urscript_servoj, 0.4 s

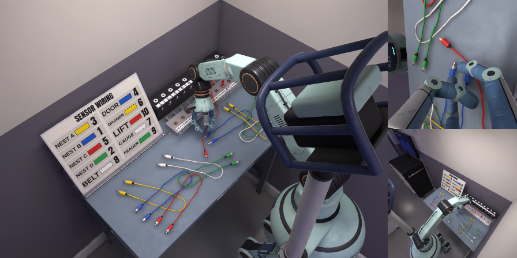R joints 6 45 78 17 80 19, 471 21 76, -44 32 -84, 72 -43 -54, 26, tips 0 28 102, 15 9 147, -15 8 146. Torso joints 287. Base. Camera -89 673 1240, 41 -43 -80, -72 -70 0
servoj([0.0989, 0.7881, 1.3648, 0.2933, 1.3876, 0.3236])
rq_move(208)
set_thumb([0.000, 0.028, 0.102])
set_index([0.015, 0.009, 0.147])
set_middle([-0.015, 0.008, 0.146])
set_torso([0.287])
set_base([0.000, 0.000, 0.0000])

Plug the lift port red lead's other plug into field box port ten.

servoj([0.0745, 0.8737, 1.3608, 0.3468, 1.4280, 0.3651])
rq_move(209)
set_index([0.015, 0.008, 0.147])
